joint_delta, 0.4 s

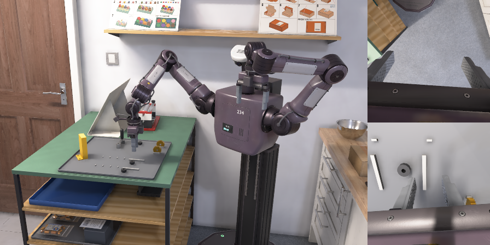R joints -16 134 6 113 -58 32 0, 420 -385 74, -1 0 -100, -75 -66 1, 41. L joints 8 147 29 111 82 114 -63, 260 165 384, 0 0 -100, 0 100 0, 110. Torso joints 631. Base. Camera 1447 940 779, -68 -66 -33, -70 72 2

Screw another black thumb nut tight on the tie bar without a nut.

R390511614439483497443500 L502499500501498500499500 B500500500
